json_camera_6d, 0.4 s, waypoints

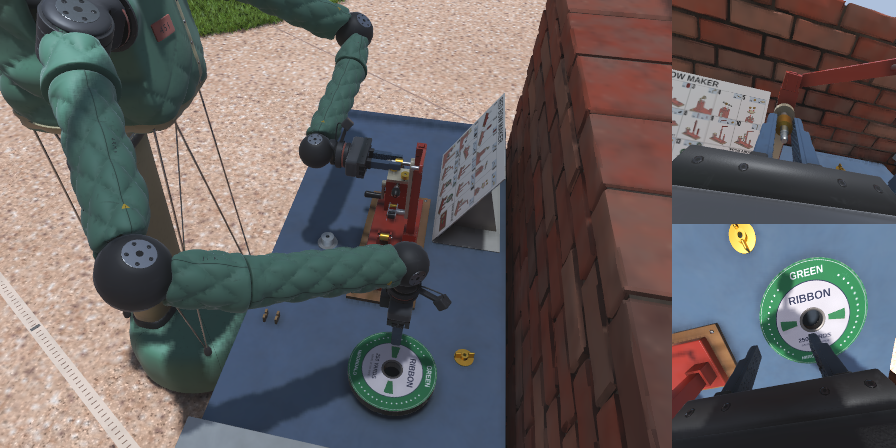R 139 226 1200, 0 71 70, -22 68 -70, 66. L 152 -154 1347, 98 16 -15, -22 68 -70, 21. Base. Camera 1131, 0 -72 -70
{"right": {"position": [0.139, 0.226, 1.200], "rotation": [0.976, 0.150, -0.158, -0.218, 0.683, -0.697], "gripper": 0.066}, "left": {"position": [0.152, -0.154, 1.347], "rotation": [0.004, -0.717, -0.697, -0.218, 0.679, -0.701], "gripper": 0.021}, "base": [0.000, 0.000, 0.000]}

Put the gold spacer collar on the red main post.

{"right": {"position": [0.139, 0.227, 1.200], "rotation": [0.976, 0.151, -0.157, -0.218, 0.683, -0.697], "gripper": 0.066}, "left": {"position": [0.174, -0.150, 1.344], "rotation": [0.005, -0.717, -0.697, -0.218, 0.680, -0.700], "gripper": 0.000}, "base": [0.000, 0.000, 0.000]}
